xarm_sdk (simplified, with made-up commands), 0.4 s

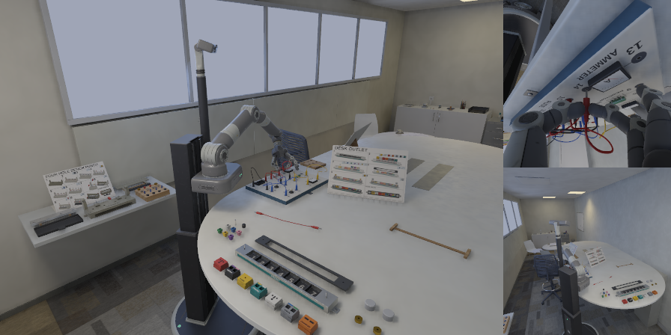R 333 518 58, 33 -57 -75, 94 27 21, 4, tips 0 -16 158, 30 94 176, 0 12 160, -30 94 176. Base. Camera 686 -1408 798, -27 90 -35, 96 28 -2
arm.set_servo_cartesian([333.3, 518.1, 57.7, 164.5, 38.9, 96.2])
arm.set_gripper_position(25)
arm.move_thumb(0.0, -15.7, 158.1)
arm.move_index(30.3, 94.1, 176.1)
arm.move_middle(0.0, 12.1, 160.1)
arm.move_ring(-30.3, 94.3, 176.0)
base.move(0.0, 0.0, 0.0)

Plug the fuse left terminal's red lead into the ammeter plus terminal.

arm.set_servo_cartesian([334.5, 516.9, 53.4, 164.6, 38.7, 96.4])
arm.set_gripper_position(0)
arm.move_thumb(0.0, -6.2, 152.1)
arm.move_index(30.3, 93.6, 176.8)
arm.move_middle(0.0, -3.0, 151.0)
arm.move_ring(-30.3, 94.4, 175.9)
